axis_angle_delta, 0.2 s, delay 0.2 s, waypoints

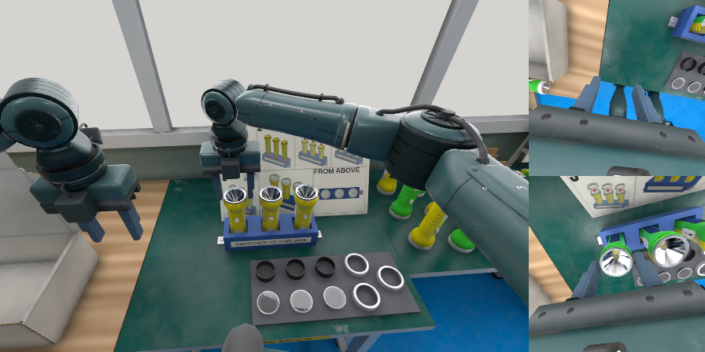R 509 31 173, 0 0 -100, 0 -100 0, 56. L 379 216 221, 0 0 -100, -1 -100 0, 52. Base. Head -4 40. Camera 114 -6 550, 76 -5 -64, -7 -100 0

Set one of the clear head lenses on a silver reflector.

right position: -5.9 -2.0 1.5; rotation: -0.57 0.80 -0.20 0.2
left position: 0.0 -0.1 0.0; rotation: 0.38 -0.92 0.11 0.2
base: 0.0 0.0 0.0
head: 0.1 0.0
